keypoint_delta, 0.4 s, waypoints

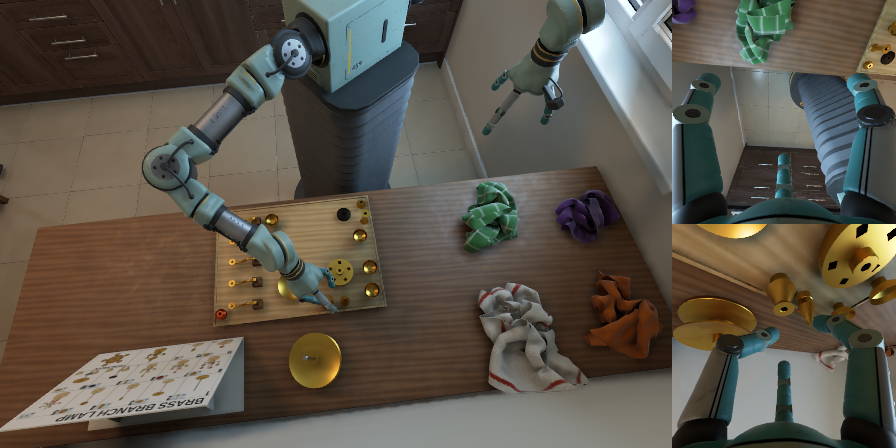R -52 902 163, 44 85 -31, 89 -37 26, 54, tips 0 -15 147, 39 23 147, -39 22 147. L 401 614 553, 0 100 0, -75 0 -66, 142, tips 0 82 147, 71 -41 147, -71 -41 147. Base. Camera 1010, -2 92 39, 100 2 0

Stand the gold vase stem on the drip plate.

R496525492496501498504498500t500500500i500500500m501500500 L500500500500500500500500500
